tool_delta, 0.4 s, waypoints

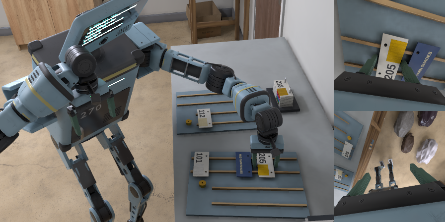R -279 725 951, 0 100 0, -77 0 -64, 110. L 266 1067 1072, 0 100 1, -99 0 10, 66. Base. Camera 1088, -5 59 80, 100 9 0

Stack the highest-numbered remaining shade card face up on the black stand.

R500500500 L500500500500500499480 B500500500
